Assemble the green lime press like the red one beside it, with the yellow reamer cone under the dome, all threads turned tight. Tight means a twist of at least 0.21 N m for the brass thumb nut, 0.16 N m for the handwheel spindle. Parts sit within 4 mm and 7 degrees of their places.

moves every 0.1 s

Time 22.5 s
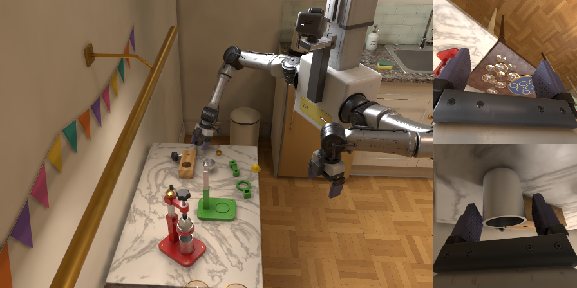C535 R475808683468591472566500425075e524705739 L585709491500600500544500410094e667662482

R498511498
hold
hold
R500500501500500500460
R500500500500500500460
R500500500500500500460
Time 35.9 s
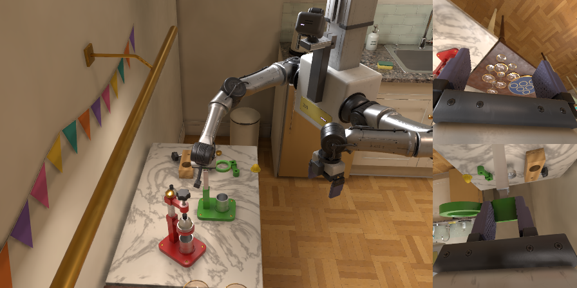C535 R488752571504579562400500505032e515691615 L585709491500600500544500410094e667662482

R500520500
R500524499
R500531500
R500537500
R500539500
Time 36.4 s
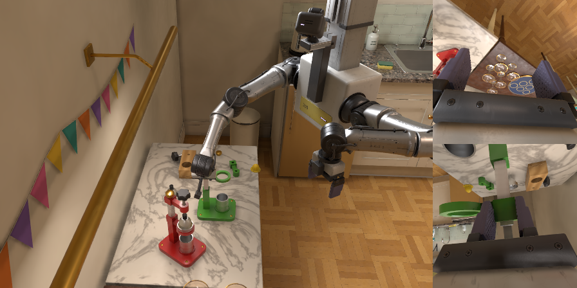C535 R488767571504579562400500505032e518702612 L585709491500600500544500410094e667662482

R500534500
R500526500
R500518500
R500513500
R500507500
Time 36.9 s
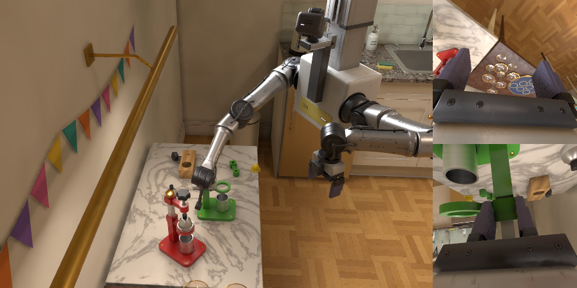C535 R488780571503579562400500505032e524713608 L585709491500600500544500410094e667662482

hold
hold
R500501500499500500520
hold
hold
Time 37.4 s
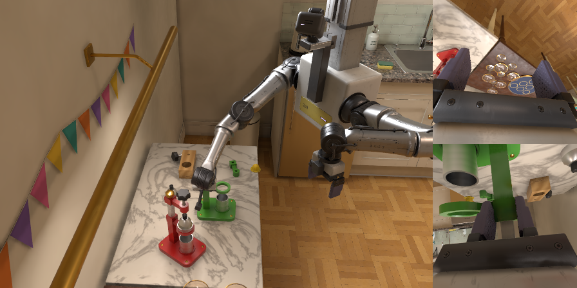C535 R488781571504579561400500505034e524713608 L585709491500600500544500410094e667662482

hold
hold
hold
R500498499
R500491496
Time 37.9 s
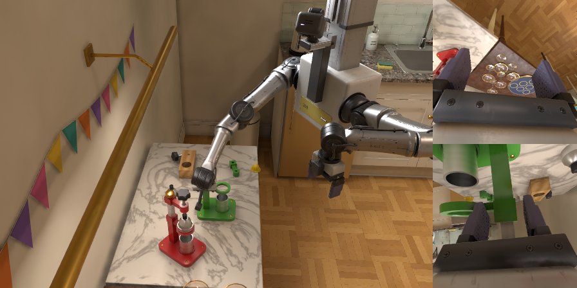C535 R488781571504579561400500505052e524713608 L585709491500600500544500410094e667662482

R499482493500500500530
R499472494
R500465498500499500500
R499460507498495500500
R499458513496491500500
